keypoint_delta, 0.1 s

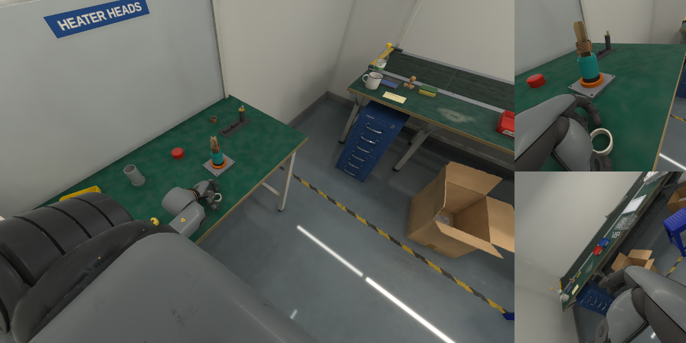R 508 277 105, -27 20 94, 92 34 19, 96, tips 17 -13 122, 29 106 123, 6 107 125, -18 107 121. L -159 711 422, 43 90 6, 24 -5 -97, 30, tips 17 -15 108, 27 -78 109, 6 -44 75, -13 -40 67. Base. Head 35 52. Camera 716, 0 79 61, 100 0 0

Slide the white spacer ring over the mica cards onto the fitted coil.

R500500500t500500500 L499505500502501496500501504t499500500i500501500m500500500r500500500 B500500500
